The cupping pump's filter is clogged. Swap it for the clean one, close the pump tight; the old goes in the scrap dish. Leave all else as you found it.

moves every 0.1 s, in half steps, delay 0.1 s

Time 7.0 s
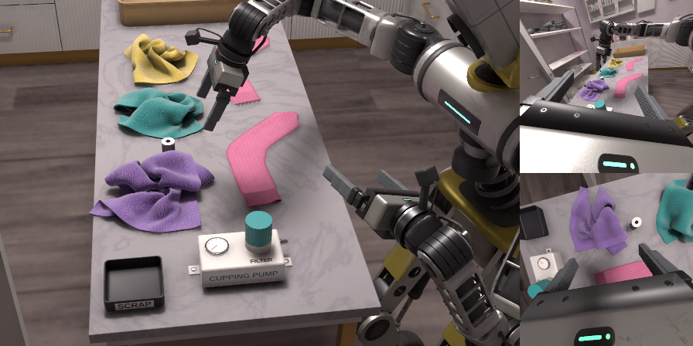C539 R478720572460591493482500598110e529686640 L543689490453505588580545540110e607749453

L455508599468540524500e426450501
L460516603464540525500e426444505
L466526604461540525500e430438507
L470534600459540526500e434434509
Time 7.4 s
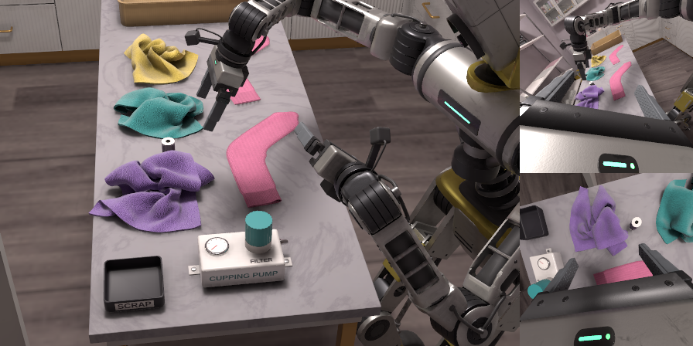C539 R478720572460591493482500598110e529686640 L534692511478523595576564502110e591738454

L473544593457538525500e438432511
L477554582455538524500e444428512
L479562568455536524500e451426515
L479566551452534523500e456422515
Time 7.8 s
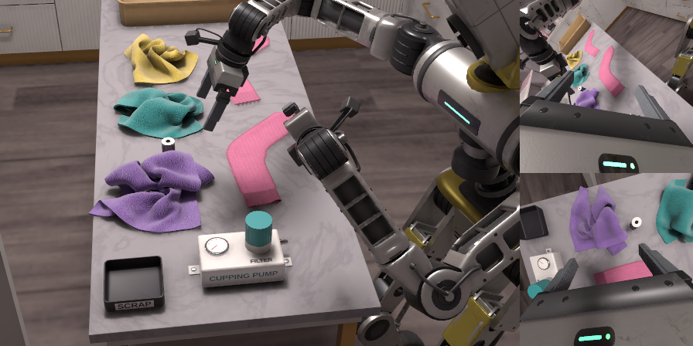C539 R478720572460592493482500598110e529686640 L528702530499551586559570460110e578723456

L478570534451532522500e460424520
L475570517453530521500e467426520
L472566499453528518500e473428521
L470558483453526518500e478432521
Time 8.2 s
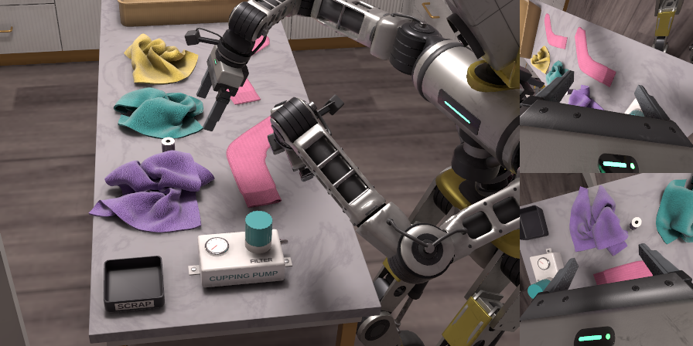C539 R478720572460591493482500598110e529686640 L523717537507578562535557425110e569707460

L467550470455524517500e484434519
L467540460458520514500e487438520
Re501498502 L467530453461516512500e492446519
L467522450463514511500e493450520
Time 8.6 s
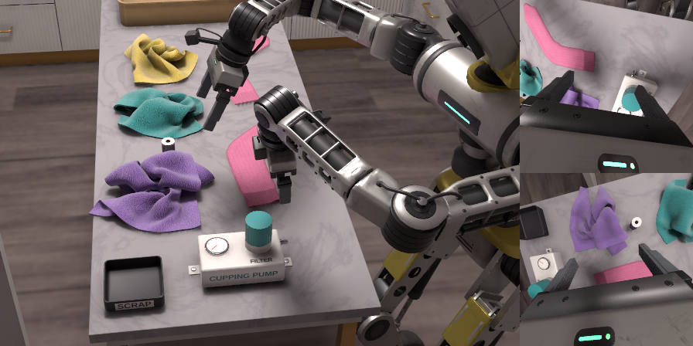C539 R478720572460591493482500598110e529686640 L516727530506594533515532406110e565693464

L470514450467512510500e494454519
L474506452473510508500e496460515
L477502457476508505500e498470514
L481498464481506504500e500478510
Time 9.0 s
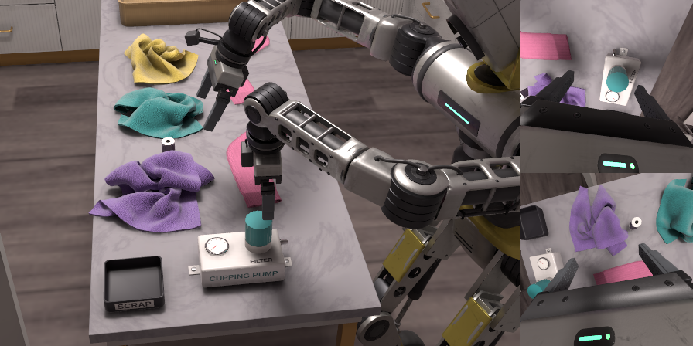C539 R478720572460592493482500598110e529686640 L510730519502599510506510401110e565684468

L487498472485504504500e500482507
L490498480490504503500e502486503
L494498489
L499498498498500501500
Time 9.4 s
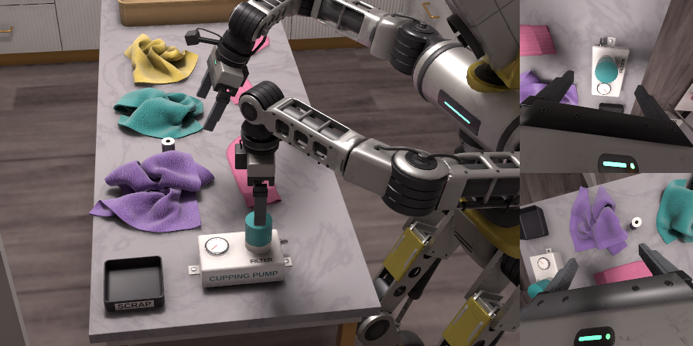C539 R478720572460591493482500598110e530686640 L507729513500600500502500400110e564680470

hold
L500500500
hold
L500508500500500500490
L501524502
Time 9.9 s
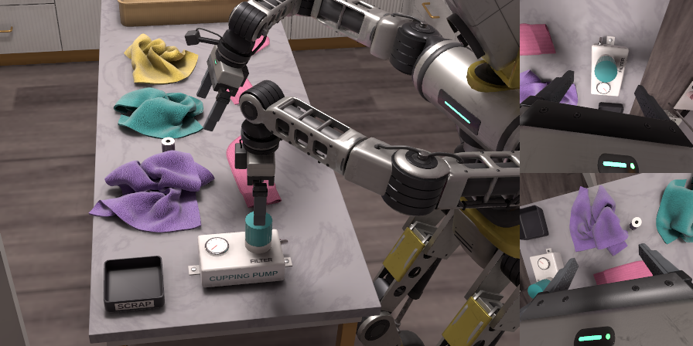C539 R478720572460592493482500598110e530686640 L507729513500600500502500400110e564679470

L501542502500500500485
L498556501
L501560502500500500490
L501556502
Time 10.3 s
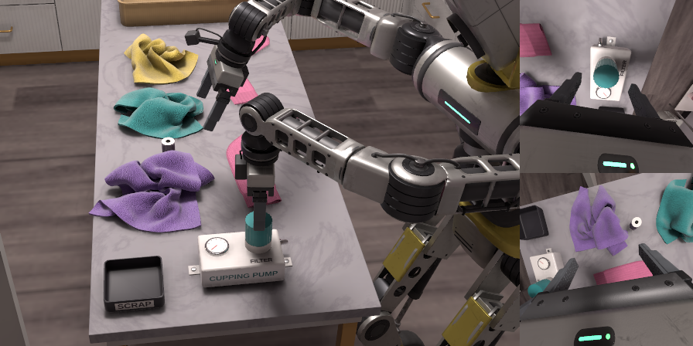C539 R478720572460592493482500598110e530686640 L507737514500600500502500400085e564683469

L500546500500500500494
L500536500
L500524500
L501512502
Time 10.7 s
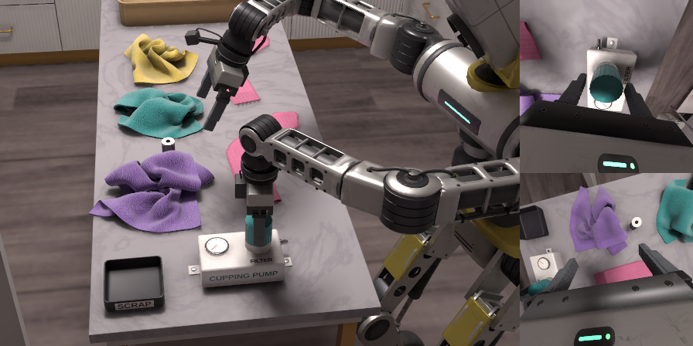C539 R478720572460592493482500598110e530686640 L507747514500600500502500400069e564689469

hold
hold
L499502498500500500494
L499502498500500500460
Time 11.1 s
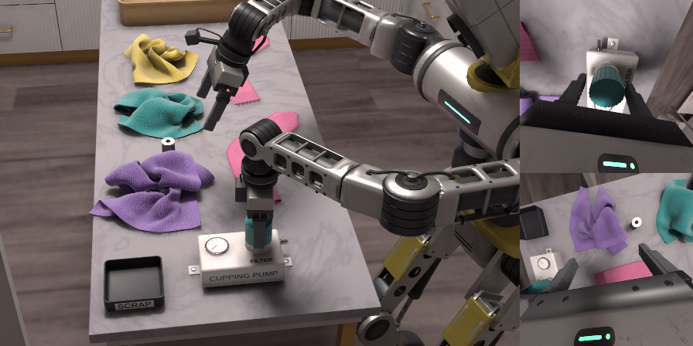C539 R478720572460591493482500598110e530686640 L507749514500600500502500400069e564689469

L500502500500500500460
L500502500500500500490
L500502500500500500490
L500502500500492500490
L500502500500454500500
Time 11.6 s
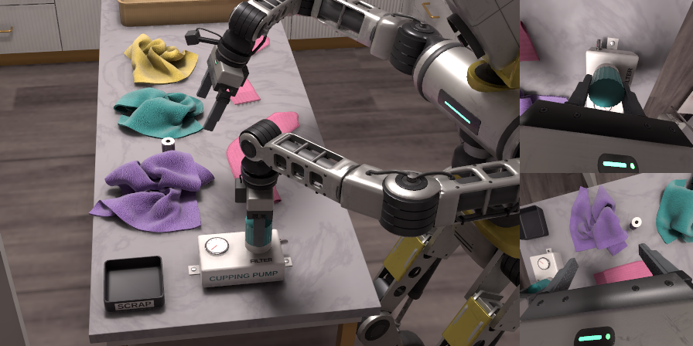C539 R478720572460591493482500598110e530686640 L507749514500600500503500400051e564690469

L500502500500412500500
L500500500500390500500
L500500500500386500500
L500500500500388500500
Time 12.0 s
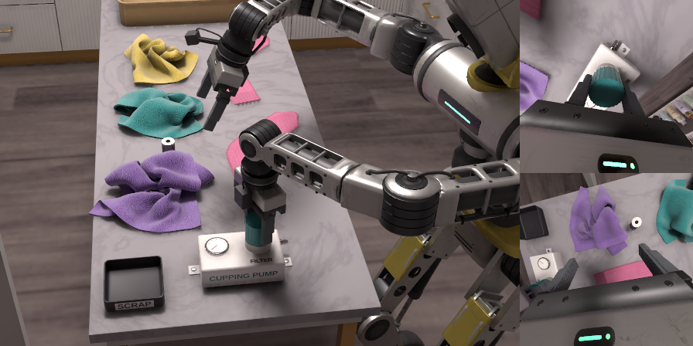C539 R478720572460591493482500598110e530686640 L507749514500600500560500420051e564689469

L500500500500388500500
L498500501501388502500
L498500501501388502500
L498500501500388500500
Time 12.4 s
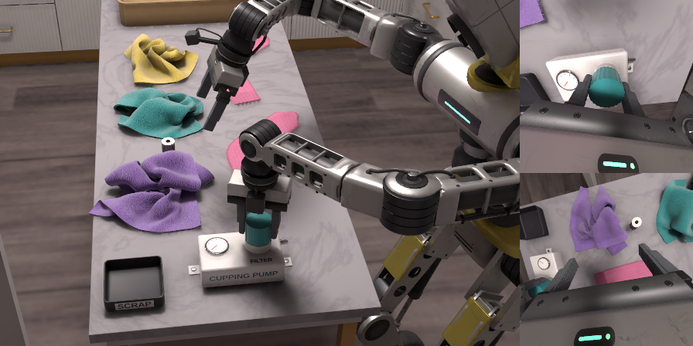C539 R478720572460591493482500598110e530686640 L507749514500600500599500490051e564689469

L498500501500390500500
L498500501501390502500
L498500501500388500500
L498500501500388500500
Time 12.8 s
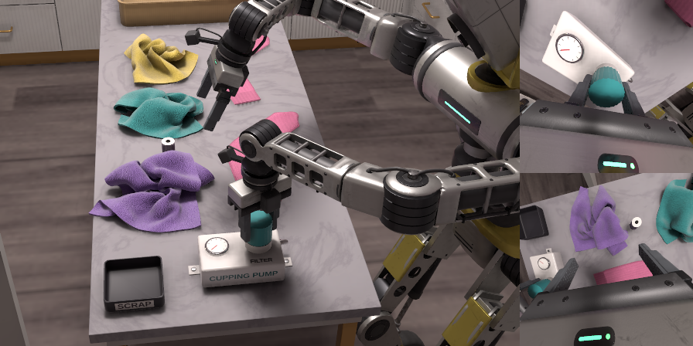C539 R478720572460591493482500598110e530686640 L507749514500600500576500565051e564688469

L498500501500388500500
L498500501498388501500
L497500500498390501500
L497500500500390500500
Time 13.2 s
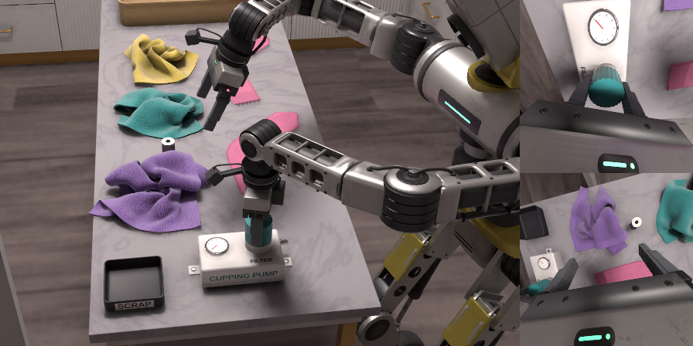C539 R478720572460591493482500598110e530686640 L508749514500600500504500600051e564688469

L497500500500388500500
L497500500498388501500e501490502
L497500500500388500500
L497500500500388500500
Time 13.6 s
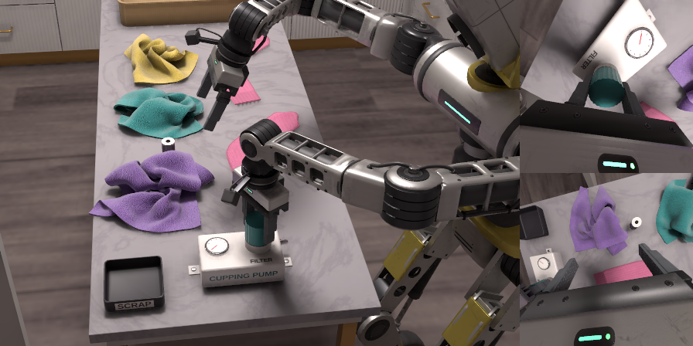C539 R478720572460591493482500598110e530686640 L507749514500600500430500572051e564686469

L497500500500388500500
L499500498500390500500
L499500498500396500500
L499500498500434500500
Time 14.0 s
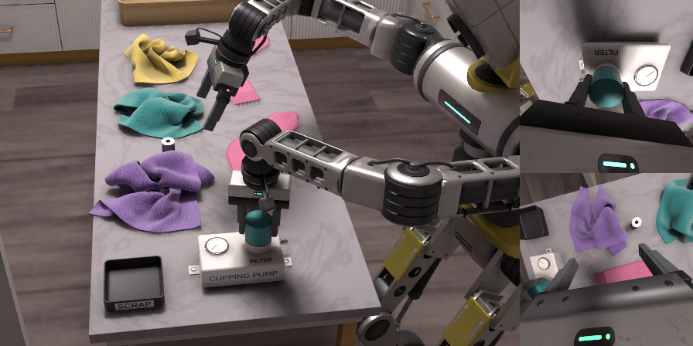C539 R478720572460591493482500598110e530686640 L507749514500600500400500499051e564685470

L499502498500474500500
hold
hold
L499502498500502500514
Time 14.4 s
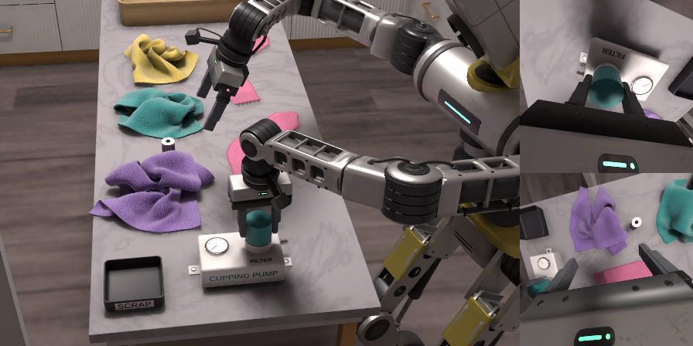C539 R478720572460591493482500598110e530686640 L507749514500600500402500479051e564685470

hold
hold
hold
L501498502500506500500
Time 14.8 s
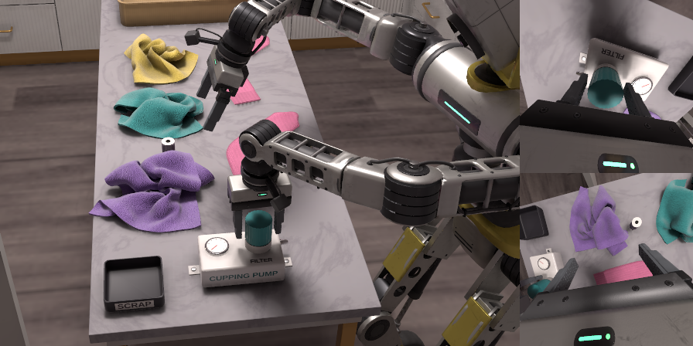C539 R478720572460592493482500598110e530686640 L507749514500600500402500479065e564685470

L501500502500544500500
L500500500500586500500
L500500500500608500500
L500500500500612500500
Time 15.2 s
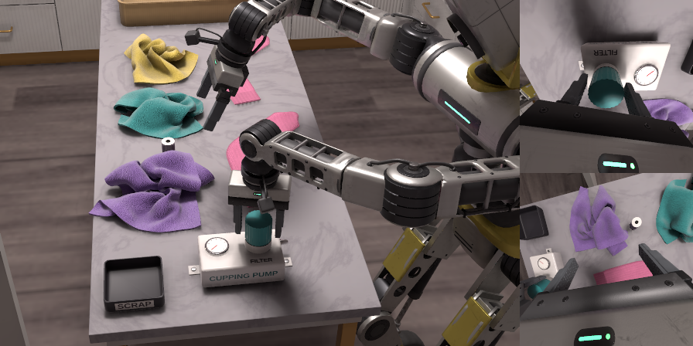C539 R478720572460592493482500598110e530686640 L507749514500600500402500520065e564685470

L500500500500612500500
L499500498500610500500
L500500500498610501500
L500500500498612501500
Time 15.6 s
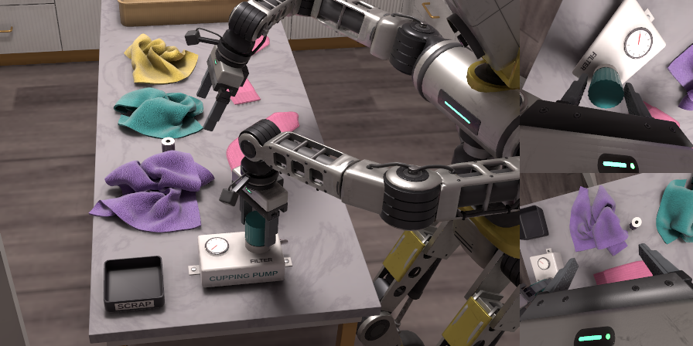C539 R478720572460591493482500598110e530686640 L507749514500600500448500585065e564687469

L500500500500612500500
L500500500500610500500
L500500500500610500500
L500500500500612500500
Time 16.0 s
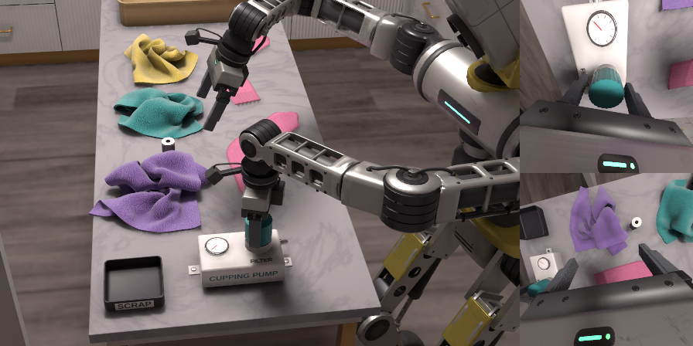C539 R478720572460592493482500598110e530686640 L507749514500600500527500596065e564688469

L500500500500612500500
L500500500500610500500
L500500500500610500500
L500500500500612500500
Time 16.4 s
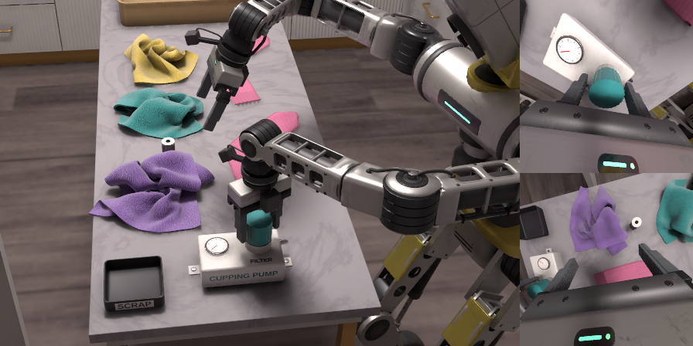C539 R478720572460591493482500598110e530686640 L507749514500600500588500547065e564688469

L500500500500612500500
L500500500500610500500
L500500500500610500500
L500500500500612500500
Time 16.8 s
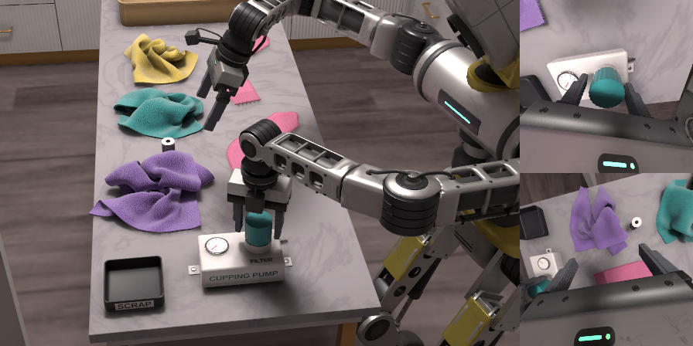C539 R478720572460592493482500598110e530686640 L507749514500600500595500468065e564689469

L500500500500612500500
L500500500500610500500
L500500500500610500500
L500500500500604500500
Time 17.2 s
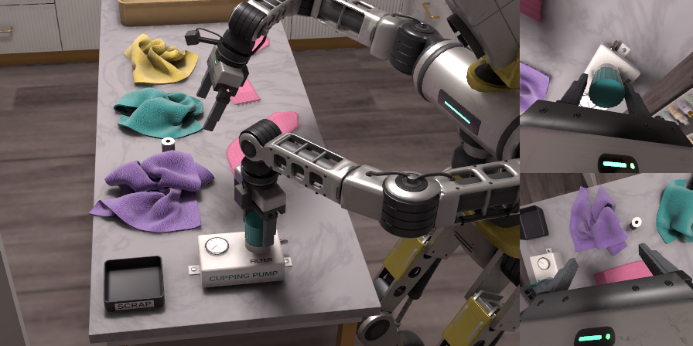C539 R478720572460592493482500598110e530686640 L507749514500600500541500409065e564690469

L500500500498566501500
L500500500498526501500
hold
L499500498500500500460
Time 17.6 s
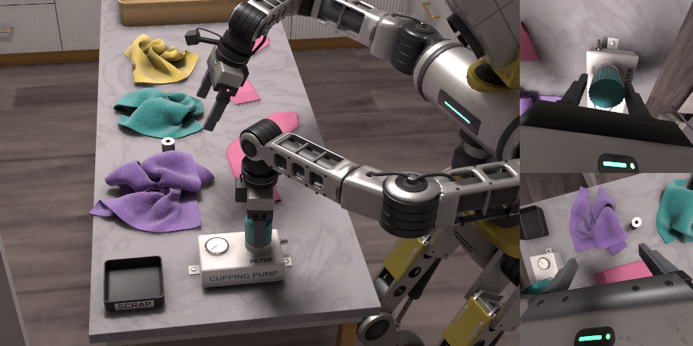C539 R478720572460591493482500598110e530686640 L507749514500600500502500400065e564690469

L500500500500498500460
L500500500500498500460
L500500500500500500490
L500500500500492500490
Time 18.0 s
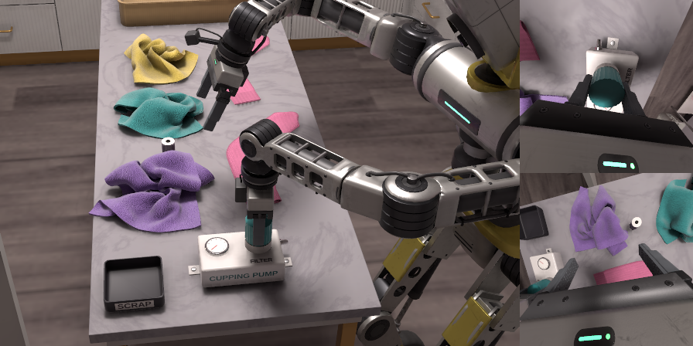C539 R478720572460592493482500598110e530686640 L507749514500600500503500400050e564690469

L500500500500454500490
L500500500502414499500
L500500500502394499500
L500500500500390500500
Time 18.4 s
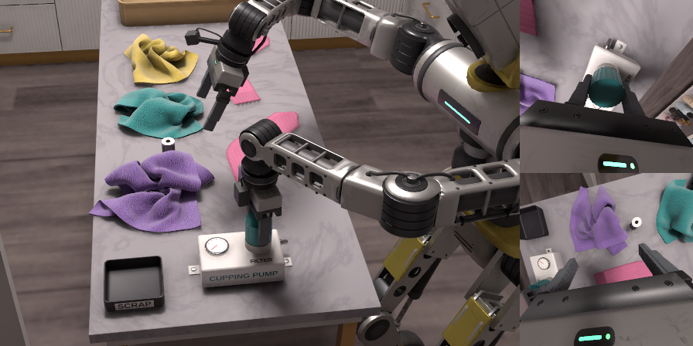C539 R478720572460591493482500598110e530686640 L507749514500600500543500410050e564690469

L500500500500388500500
L500500500500388500500
L500500500500388500500e502492499
Re499502498 L498500501501388502500
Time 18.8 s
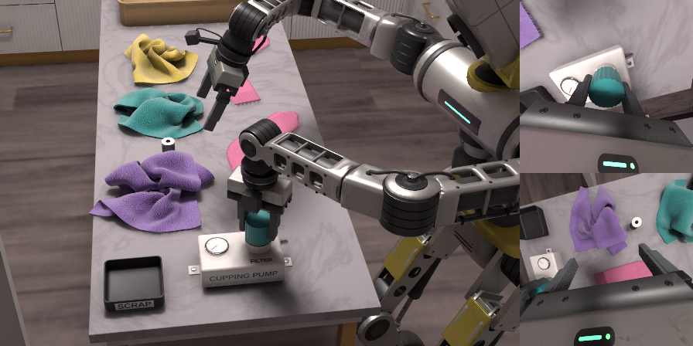C539 R478720572460591493482500598110e530686640 L507749514500600500595500470050e564689469

L498500501501390502500
L498500501500390500500e501490502
R500498500 L498500501501388502500
L498500501501388502500
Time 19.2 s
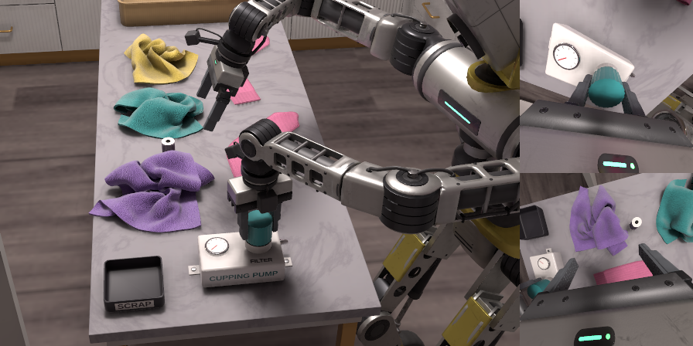C539 R478720572460591493482500598110e529686640 L507749514500600500588500548050e564688469

L498500501500388500500
L498500501500388500500
L497500500500388500500
L497500500498390501500
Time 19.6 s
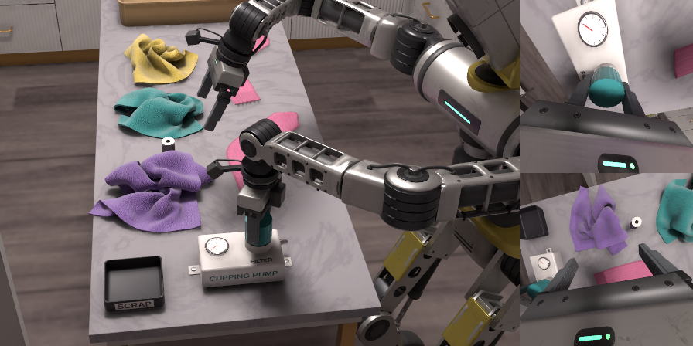C539 R478720572460591493482500598110e530686640 L508749514501600500524500597050e564687469

L497500500498390501500
L497500500500388500500
L497500500500388500500
L497500500498388501500
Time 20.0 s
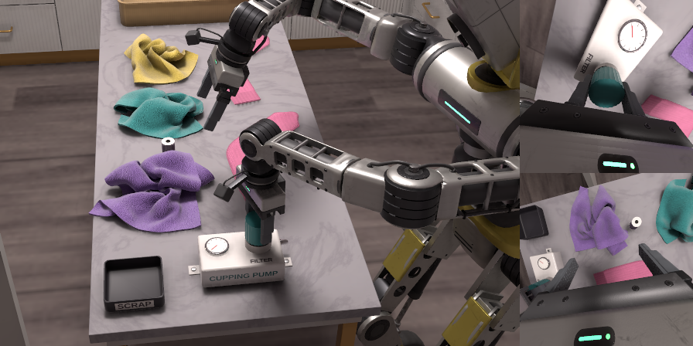C539 R478720572460591493482500598110e530686640 L508749514500600500446500584050e564686469

L497500500500388500500
L499500498500388500500
L499500498500388500500
L499500498500396500500
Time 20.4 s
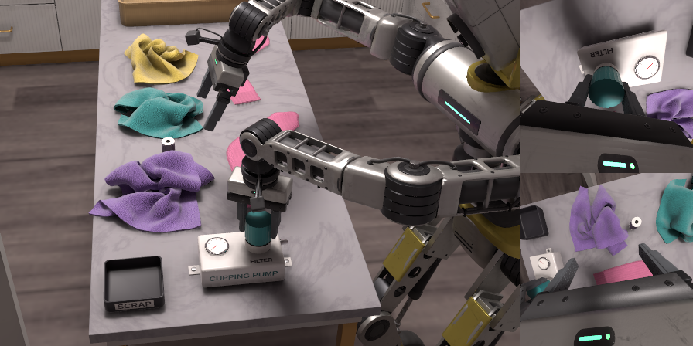C539 R478720573460591493482500598110e530686640 L507749514500600500402500518050e564685470

L499500498500434500500
hold
hold
hold
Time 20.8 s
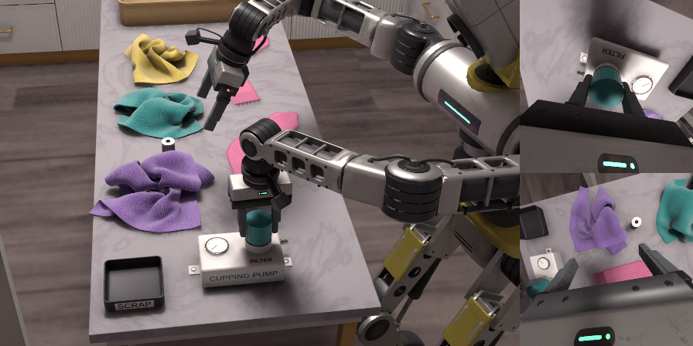C539 R478720573460591493482500598110e530686640 L507749514500600500402500479050e564684470

L499500498500500500514
hold
hold
hold
L501500502500524500500
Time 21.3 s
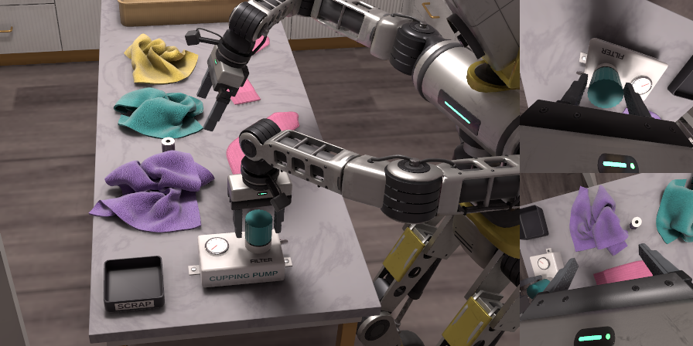C539 R478720572460592493482500598110e530686640 L507749514500600500402500479064e564684470

L501500502500568500500
L500500500500600500500
L500500500500610500500
L500500500500610500500
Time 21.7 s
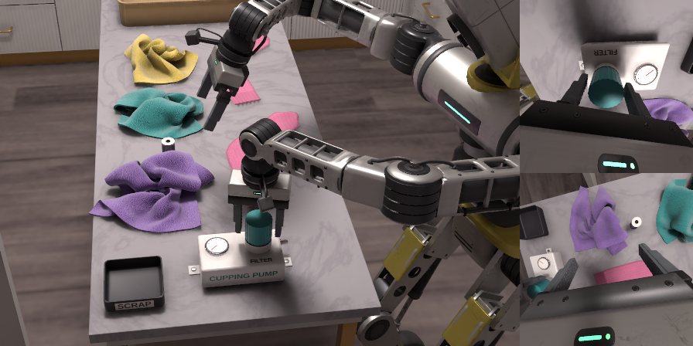C539 R478720572460591493482500598110e530686640 L507749514500600500402500521064e564685470

L500500500500610500500
L500500500500612500500
L500500500498612501500
L500500500498610501500
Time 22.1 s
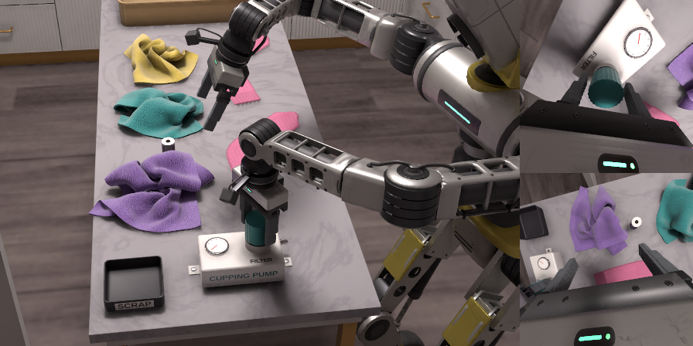C539 R478720572460591493482500598110e530686640 L507749514500600500448500586064e564686470

L500500500500610500500
L500502500500612500500
L500502500500612500500
L500500500500612500500
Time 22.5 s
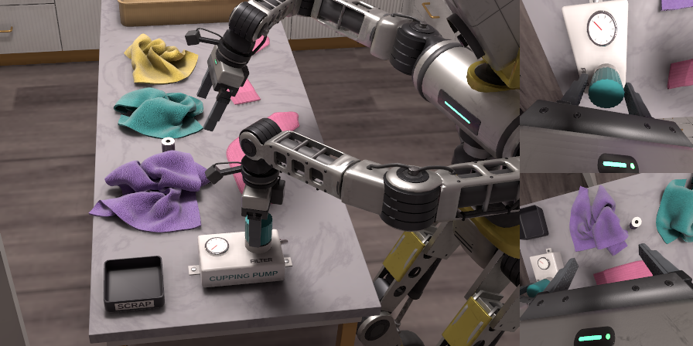C539 R478720572460592493482500598110e530686640 L507749514500600500527500596064e564687469

L499498498500610500500
L500500500500610500500
L500500500500610500500
L500500500500612500500
